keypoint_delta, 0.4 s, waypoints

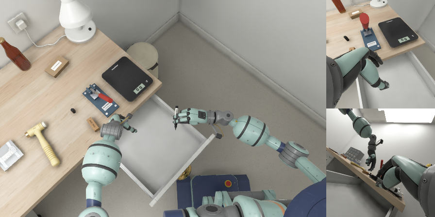R 76 1123 383, -82 57 4, -57 -82 3, 8, tips 15 34 125, 24 58 126, 6 58 125, -10 43 56. L -141 1099 352, 50 87 4, 65 -34 -67, 59, tips 15 -5 124, 24 -80 126, 6 -79 125, -10 -41 66. Camera 2031, 1 93 37, 100 -1 0

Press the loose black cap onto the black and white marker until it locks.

R506488541484479483497493492t503520493i498487495m499491496r500500500 L417465514436543529448503509t500493500i500507500m500504500r500500500
